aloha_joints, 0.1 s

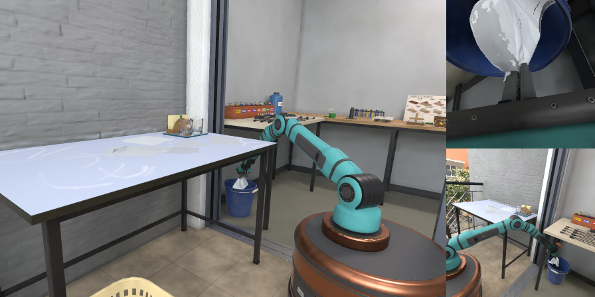R joints 38 65 65 0 14 0, 952 -702 343, 45 -36 -82, 62 79 0, 2. Base. Camera 30 1199 1015, 49 -85 -20, -86 -51 4
[0.667, 1.130, 1.143, -0.003, 0.250, -0.001, 0.02, 0.000, 0.000, 0.000]

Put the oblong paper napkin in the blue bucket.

[0.667, 1.252, 0.991, -0.002, 0.281, -0.002, 0.05, 0.000, 0.000, 0.000]
